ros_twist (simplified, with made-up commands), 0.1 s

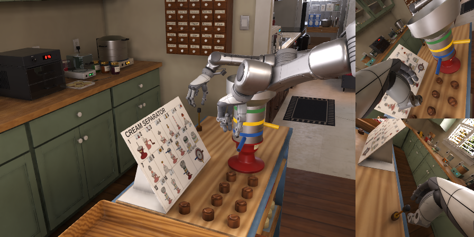R 856 -208 163, 0 0 -100, 64 77 0, 36, tips 14 25 134, 26 77 135, 7 77 135, -11 43 71. L 528 311 270, 0 1 -100, -76 64 0, 39, tips 14 -23 134, 26 -79 136, 7 -79 135, -11 -43 71. Base. Camera 267 1254 679, 41 -84 -35, -90 -43 -2

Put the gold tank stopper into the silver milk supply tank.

right_twist: {linear: {x: -0.012, y: 0.000, z: -0.051}, angular: {x: -0.01, y: -0.01, z: -0.05}}
right_gripper: {position: 0.028}
right_thumb: {thumb_x: 0.011, thumb_y: 0.063, thumb_z: -0.010}
right_index: {index_x: -0.010, index_y: -0.031, index_z: -0.010}
right_middle: {middle_x: 0.000, middle_y: -0.034, middle_z: -0.010}
right_ring: {ring_x: 0.000, ring_y: 0.001, ring_z: -0.020}
left_twist: {linear: {x: 0.000, y: 0.000, z: 0.000}, angular: {x: 0.00, y: 0.00, z: 0.00}}
left_gripper: {position: 0.039}
left_thumb: {thumb_x: 0.000, thumb_y: 0.000, thumb_z: 0.000}
left_index: {index_x: 0.000, index_y: 0.000, index_z: 0.000}
left_middle: {middle_x: 0.000, middle_y: 0.000, middle_z: 0.000}
left_ring: {ring_x: 0.000, ring_y: 0.000, ring_z: 0.000}
cmd_vel: {linear: {x: 0.000, y: 0.000}, angular: {z: 0.00}}
